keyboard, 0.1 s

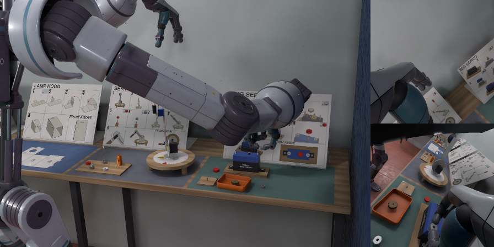R 259 594 1481, -1 100 1, -88 -1 47, 3, tips 24 41 133, 27 74 135, 9 55 79. L -72 191 1644, 0 100 0, -52 0 -85, 119, tips 21 14 152, 30 -130 154, 6 -130 154. Base. Camera 704, -1 31 95, 100 5 0

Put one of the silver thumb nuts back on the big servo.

R> a2 f2 w7 q1 x3
